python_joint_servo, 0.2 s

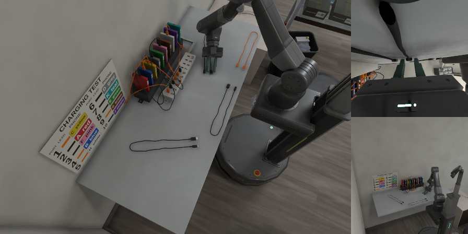R joints 17 61 79 41 89 29, 456 -23 16, -35 80 -50, -92 -40 0, 25. Torso joints 485. Base. Camera 289 785 991, 20 -41 -89, -90 -44 0
arm.servo_j([0.305, 1.071, 1.384, 0.716, 1.546, 0.501])
arm.gripper.move(0.025)
torso.move(0.485)
base.move(0.000, 0.000, 0.000)

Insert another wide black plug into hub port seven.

arm.gripper.move(0.000)
